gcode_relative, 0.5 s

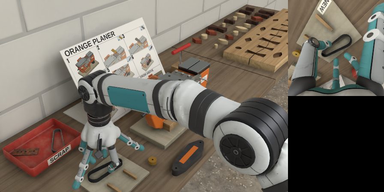R 745 -51 44, 0 0 -100, 98 -19 0, 50, tips 0 -33 146, 111 -36 131, 20 27 146, -19 27 147, -110 -36 132. Base. Camera 237 390 698, 53 -65 -54, -78 -63 0

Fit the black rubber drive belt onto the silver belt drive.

G91 G1 X0.5 Y-0.7 Z-17.5 A0.0 B0.0 C0.0 S49.8
M100 (middle) -1.0 -0.1 -0.2
M100 (ring) 0.6 -1.2 -0.1
